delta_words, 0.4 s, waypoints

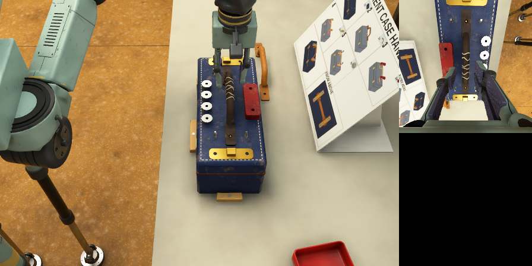R 61 615 649, 0 100 0, -100 0 0, 36. Base. Camera 1639, -1 78 62, 100 1 0

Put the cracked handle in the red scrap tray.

R left 1 down 38 away 1 tipaway 0 B500500500
